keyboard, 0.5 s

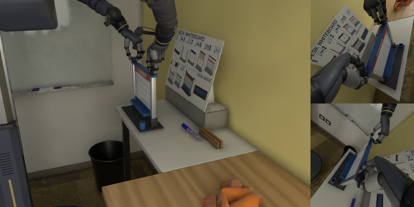R -7 308 1165, 0 100 -1, -34 1 94, 20, tips 14 29 124, 24 64 126, 6 64 125, -10 40 60, -21 40 54. L -105 308 1405, -1 100 1, -94 -1 33, 21, tips 15 -30 124, 24 -66 125, 6 -66 125, -10 -40 58, -21 -40 53. Camera 571, 0 36 93, 100 0 0

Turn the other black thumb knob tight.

R> a1 e24 x15 ring 0 1 -2 little 0 1 -2 L> d1 w1 e25 x15 ring 0 -1 -1 little -1 -1 -1
